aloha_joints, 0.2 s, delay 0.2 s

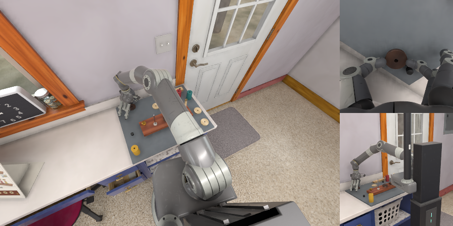R joints -10 72 25 58 -45 66 -124, 718 269 804, -2 2 -100, -77 63 2, 48, tips 0 -37 161, 30 114 165, 0 34 163, -30 114 165. Torso joints 804. Base. Head -15 56. Camera 9 139 1661, 55 -14 -82, -25 -97 0
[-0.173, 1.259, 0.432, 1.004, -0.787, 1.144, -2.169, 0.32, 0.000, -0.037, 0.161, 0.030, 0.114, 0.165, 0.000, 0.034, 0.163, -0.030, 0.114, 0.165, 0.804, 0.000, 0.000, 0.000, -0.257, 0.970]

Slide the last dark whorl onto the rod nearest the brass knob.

[-0.143, 1.162, 0.442, 1.122, -0.778, 1.130, -2.157, 0.22, 0.000, -0.034, 0.160, 0.030, 0.107, 0.169, 0.000, 0.029, 0.161, -0.030, 0.107, 0.170, 0.804, 0.000, 0.000, 0.000, -0.255, 0.970]
